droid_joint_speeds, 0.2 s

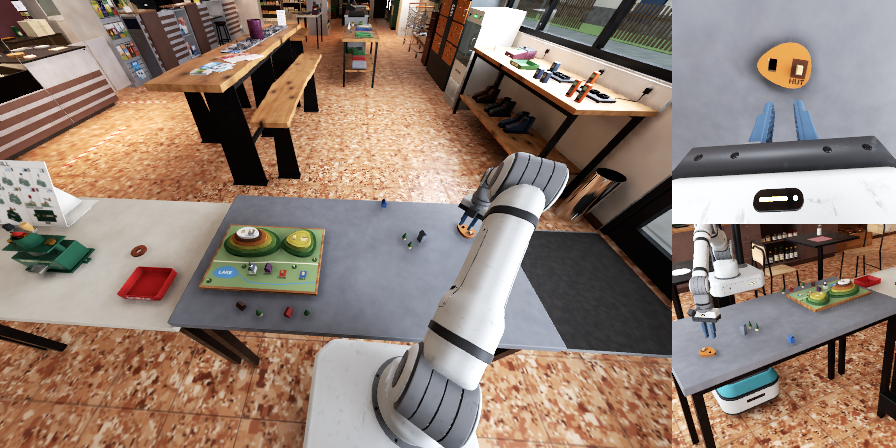R joints 28 55 72 0 53 17, 651 -315 70, 0 0 -100, -71 -70 0, 24. Torso joints 556. Base. Camera 2 156 746, 67 6 -74, 9 -100 0

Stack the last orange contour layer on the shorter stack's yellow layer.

[0.17, 0.34, -0.51, 0.03, 0.20, 0.63, 0.78, 0.000, 0.000, 0.000, 0.00]
